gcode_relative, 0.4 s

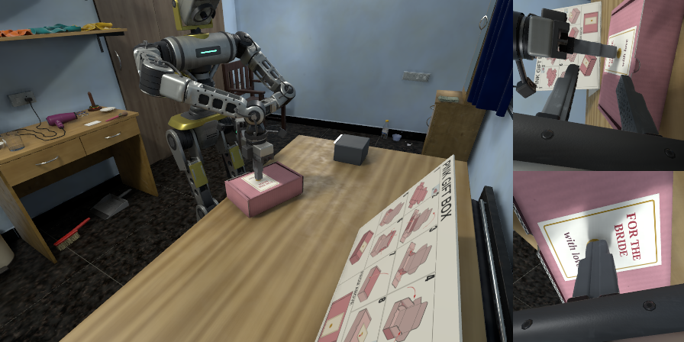R 534 -155 84, 0 0 -100, 99 -16 0, 0. L 418 -94 129, 83 -53 -18, -15 10 -98, 40. Base. Camera 1094 -656 528, -65 58 -49, 69 73 -6

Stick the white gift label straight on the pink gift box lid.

T1 G91 G1 X-31.2 Y4.7 Z-9.4
